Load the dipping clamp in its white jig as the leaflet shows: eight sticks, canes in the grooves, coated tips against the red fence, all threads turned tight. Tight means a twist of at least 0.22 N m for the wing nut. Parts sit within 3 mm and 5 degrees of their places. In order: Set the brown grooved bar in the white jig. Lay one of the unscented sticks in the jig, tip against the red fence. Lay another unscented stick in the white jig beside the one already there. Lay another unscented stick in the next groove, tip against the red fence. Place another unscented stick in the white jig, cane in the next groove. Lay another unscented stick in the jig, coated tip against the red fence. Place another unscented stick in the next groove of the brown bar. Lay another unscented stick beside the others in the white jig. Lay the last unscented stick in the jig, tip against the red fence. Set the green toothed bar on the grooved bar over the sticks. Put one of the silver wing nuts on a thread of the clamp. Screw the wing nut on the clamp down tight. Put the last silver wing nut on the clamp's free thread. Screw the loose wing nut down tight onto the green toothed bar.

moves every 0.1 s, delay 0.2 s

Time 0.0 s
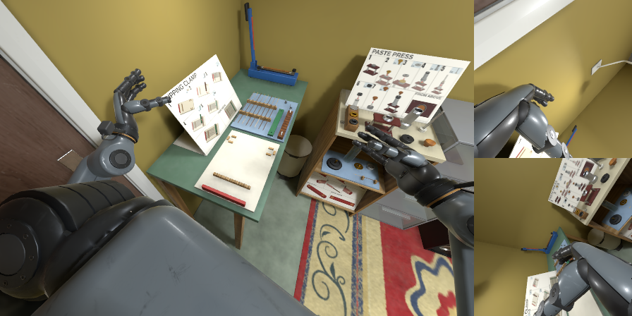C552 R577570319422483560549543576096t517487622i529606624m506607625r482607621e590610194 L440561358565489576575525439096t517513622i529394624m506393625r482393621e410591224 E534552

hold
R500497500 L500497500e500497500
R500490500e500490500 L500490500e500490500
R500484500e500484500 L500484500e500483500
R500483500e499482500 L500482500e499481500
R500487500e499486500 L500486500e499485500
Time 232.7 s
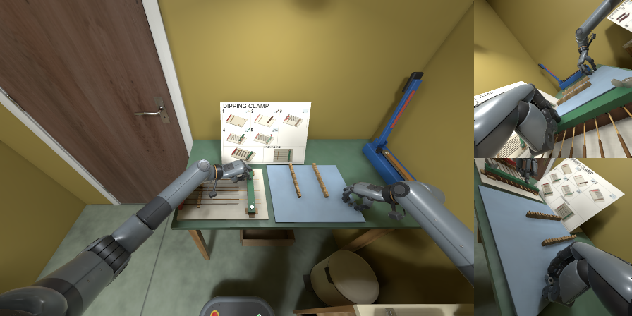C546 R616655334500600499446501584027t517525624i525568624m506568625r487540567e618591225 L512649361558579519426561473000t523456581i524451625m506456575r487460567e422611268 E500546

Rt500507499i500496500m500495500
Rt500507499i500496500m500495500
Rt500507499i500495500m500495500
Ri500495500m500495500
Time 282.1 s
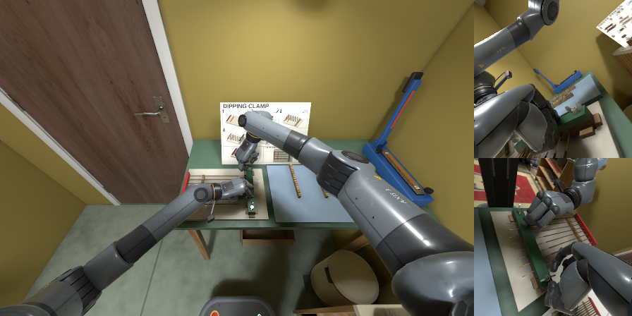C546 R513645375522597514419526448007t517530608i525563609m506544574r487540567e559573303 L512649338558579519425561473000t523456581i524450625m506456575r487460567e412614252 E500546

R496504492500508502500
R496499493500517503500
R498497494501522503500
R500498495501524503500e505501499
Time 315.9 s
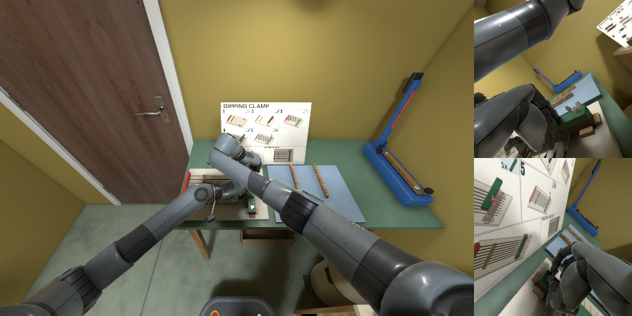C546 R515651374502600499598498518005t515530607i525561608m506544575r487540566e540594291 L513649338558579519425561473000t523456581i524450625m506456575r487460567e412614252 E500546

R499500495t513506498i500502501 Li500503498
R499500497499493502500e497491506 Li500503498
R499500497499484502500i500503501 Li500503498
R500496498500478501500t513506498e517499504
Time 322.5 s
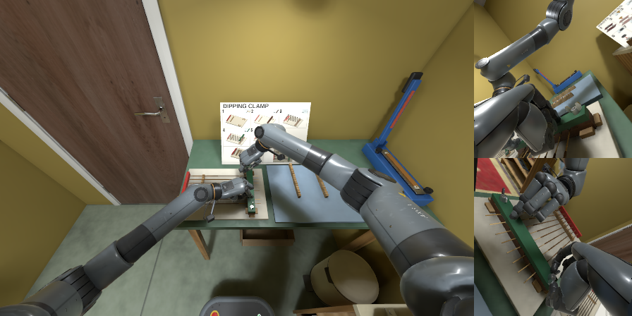C546 R513651375504598519404510472006t514530608i525561609m506544575r487540567e576581297 L512649338558579520425561473000t523456581i524450625m506456575r487460567e412614253 E500546

R501500503501519500500t508504499
R501500503501519501500i500501501
R501500504501520501500t511505498
R502500505501520500500t512506497e493499503
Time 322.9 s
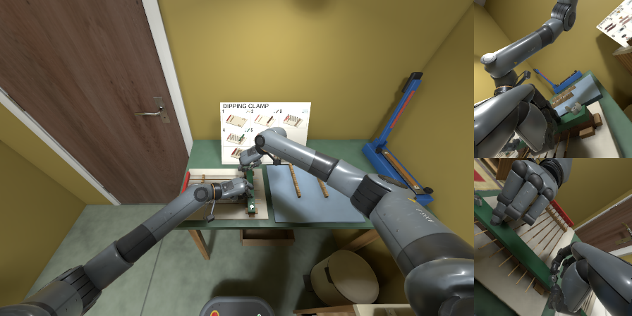C546 R513651375509598517401510497006t510529608i525560609m506544575r487540567e581583294 L512649339558579520425561473000t523456581i524450625m506456575r487460567e412614253 E500546

R502499505502519500500t514506497i500502501
R502499504502513500500t515506497
Rt517507497i500503502
R501499504t518507496
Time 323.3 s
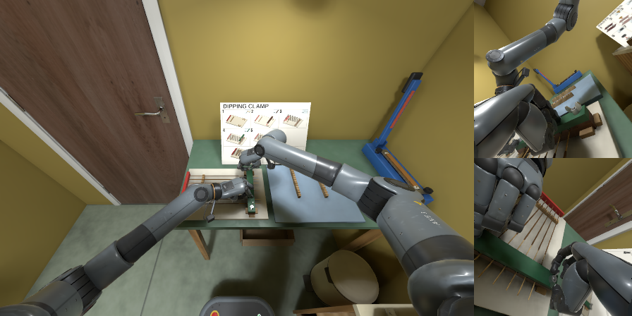C546 R513651375513598514403510521005t508530608i525560608m506544575r487540567e584583292 L512649339558579520425561473000t523456581i524450625m506456575r487460567e412614253 E500546

Rt517508496
Rt517508495
Rt517508495
Rt516506495i500505502
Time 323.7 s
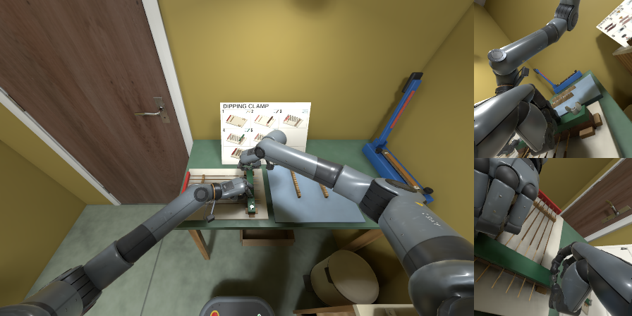C546 R513651375513598513403510524006t510530608i525561608m506544575r487540567e585583292 L512649339558579520425561473000t523456581i524450625m506456575r487460567e412614253 E500546

R500500503501500500500t516500497i501512502 Li500502499
R500499503501496500500t515498498i501513502
R499499503502491500500t515497498i501514502
R498498502502488500500t515496499i501514503 L499506498
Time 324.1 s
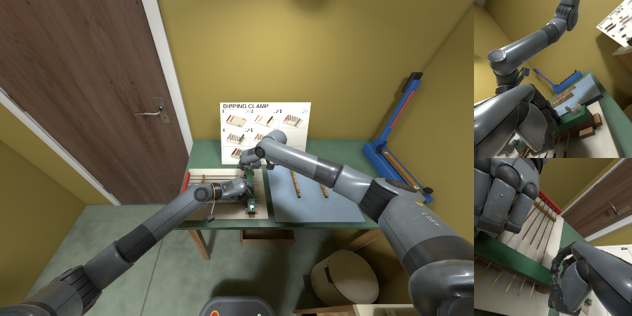C546 R514651375513598513403510522006t512530607i525562608m506544575r487540567e584583292 L512649339558579520425561473000t523456581i524450625m506456575r487460567e411614253 E500546

R497498502502487501500t513497499i501513504
R496501500500486500500t506498498i500505501 Li500501499
R497500497500485500500t502498499i499495499 Li500501499
R498499496500485500500t499499500i499492499 Li500501499
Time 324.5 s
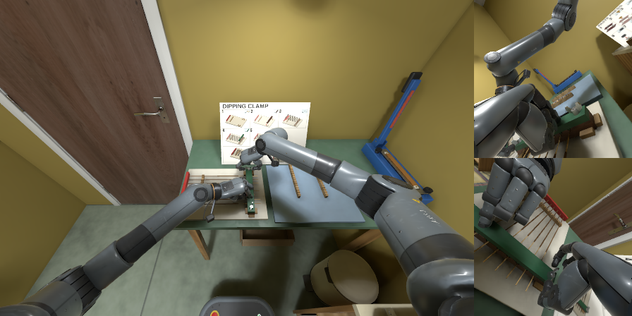C546 R514651376510598517400509504018t527526606i527576610m506544575r487540567e582582294 L512649338558579520425561473000t523456581i524451624m506456575r487460567e411614252 E500546

R499499497500485500500t497499501i499493499 L500504498i500501499
R500496498500486500500t496500500 L500500498i500501499
R500487498500487499500t495501500 L500491498i500501499
R501477497500489499500t493501501 L499480498
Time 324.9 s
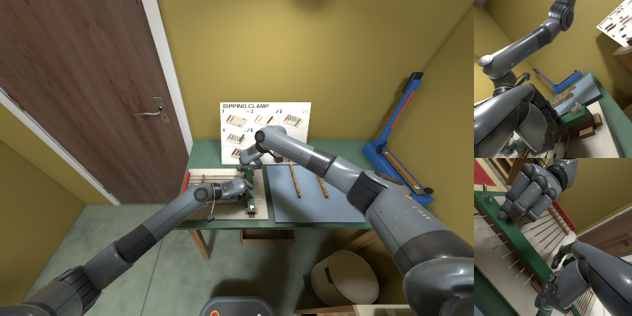C546 R513651376506598519402509481018t528523606i526570609m506544575r487540567e577581296 L512649338558579519425561473000t523456581i524451624m506456575r487460567e411614252 E500546

R501465497500493500500t493500502 L494471497
R503460496501499501500 L485470496i500501500
R508469493501506504500t497500501e508490501 L471475495
R515482491501513508500e519498493 L459478494
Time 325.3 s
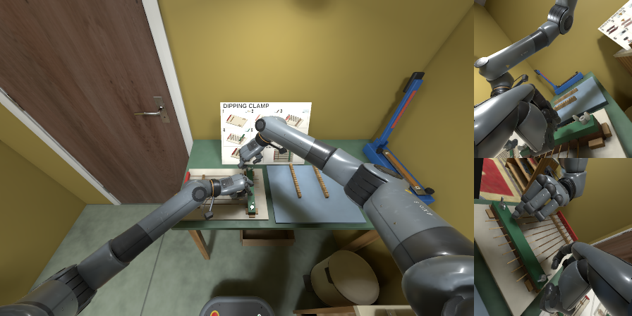C546 R513641375503598519407509466016t520524607i526569609m506544575r487540567e577577297 L511641337557580519425560473000t523457581i524452624m506456575r487460567e409612252 E500546

R518492491501516510500 L454481493
R518495491502517510500 L453481493
R517496490502517509500 L453482493
R517496489502516509500 L452482493
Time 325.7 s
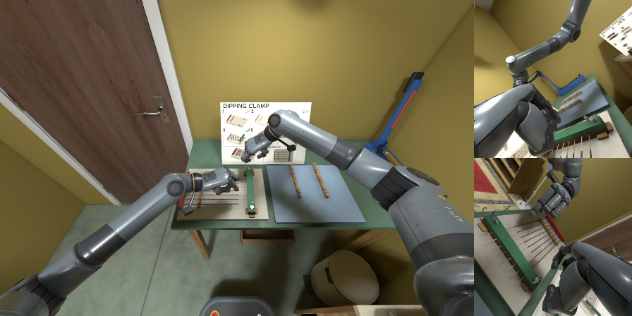C546 R518632373496598521402501480016t517523608i526569609m506544575r487540567e590576292 L495631335557580519425560473000t523456581i523453624m506456575r487460567e398606246 E500546

R517496489502516510500 L451482493
R517496490502516510500 L452482493
R518496490502516510500 L452482494
R517497489502516509500 L454483494
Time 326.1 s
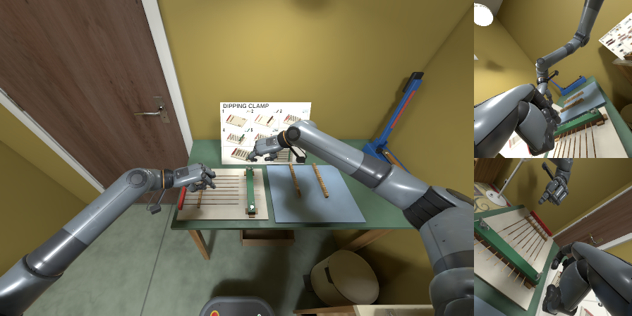C546 R524630369488596526401487505016t517523608i526569609m506544575r487540567e603579281 L475623333557580519424560473000t523456581i523453624m506456575r487460567e389599236 E500546

R517497489502516509500 L463487494
R517496489502517509500 L473491495
R517497489502517509500 L485496497
R516497489502516510500 L494499498
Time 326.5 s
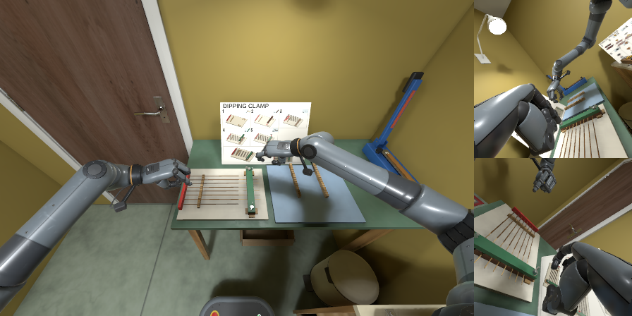C546 R531628366482593532408473528016t517523608i526569609m506544575r487540567e613579268 L457615330557580519424560474000t523456581i523453624m506456575r487460567e385595229 E500546

R516497489502516510500
R516497489502516509500
R515498488502516509500
R514498488502516510500
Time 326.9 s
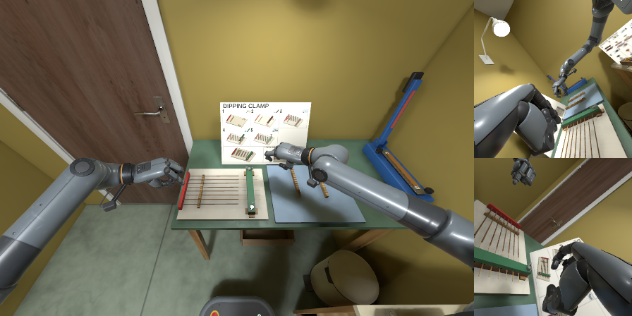C546 R538625362477589539422459548016t517523608i526569609m506544575r487540567e618582255 L453614330557580519425560474000t523456581i523453624m506456575r487460567e385594228 E500546

R515498489502516510500
R516498489502516509500
R515498489502516509500
R514498490501515508500
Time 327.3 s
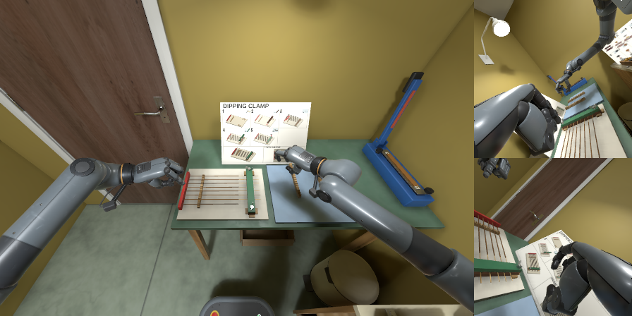C546 R545623359475585547442448563016t517523608i526569609m506544575r487540567e615595239 L453614330557580519425560474000t523456581i523453624m506456575r487460567e385594228 E500546

R510499492501512506500
R507500494501509505500
hold
hold
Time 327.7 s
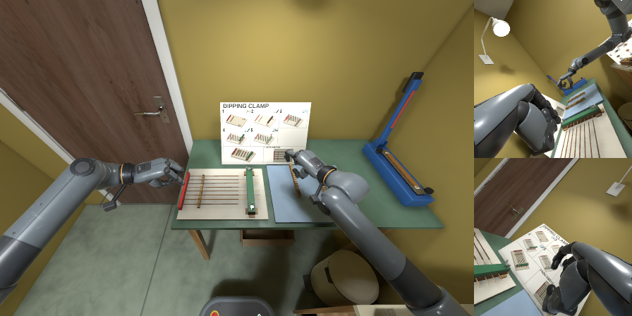C546 R551621356475581553464441572016t517523608i526569609m506544575r487540567e604608226 L453614330557580519425560474000t523456581i523453624m506456575r487460567e385594228 E500546

hold
R501501498
hold
hold
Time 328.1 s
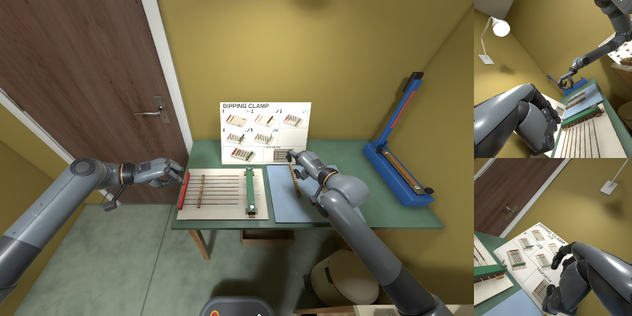C546 R552621355476580555468440573016t517523608i526569609m506544575r487540567e601610224 L453614330557580519424560473000t523456581i523453624m506456575r487460567e385594228 E500546

hold
hold
hold
hold
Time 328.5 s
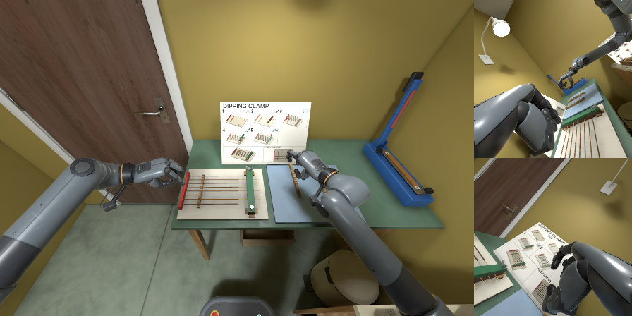C546 R552621355476580555468440573016t517523608i526569609m506544575r487540567e601610224 L453614330557580519424560473000t523456581i523453624m506456575r487460567e385594228 E500546

hold
hold
hold
hold
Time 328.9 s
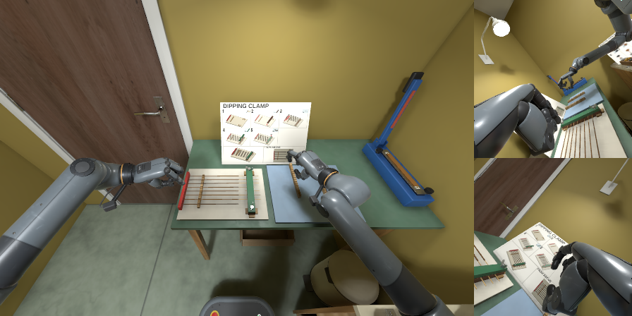C546 R552621355476580555468440573016t517523608i526569609m506544575r487540567e601610224 L453614330557580519425560473000t523456581i523453624m506456575r487460567e385594228 E500546

done
